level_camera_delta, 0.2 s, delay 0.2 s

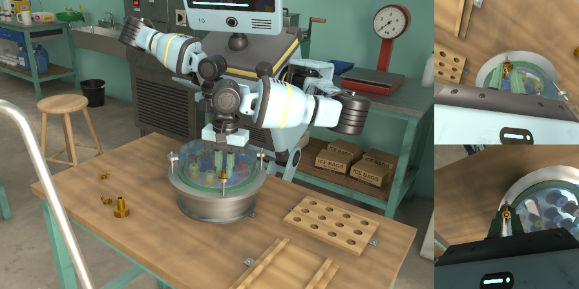R -10 495 1130, 0 100 -1, 75 0 -66, 17. L 25 496 866, 0 100 1, -93 -1 36, 17. Base. Camera 1522, 1 43 90, 100 -1 0

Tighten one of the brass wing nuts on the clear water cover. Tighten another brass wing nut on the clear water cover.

R502500501501600499490 L498500498499583502490 B500500500
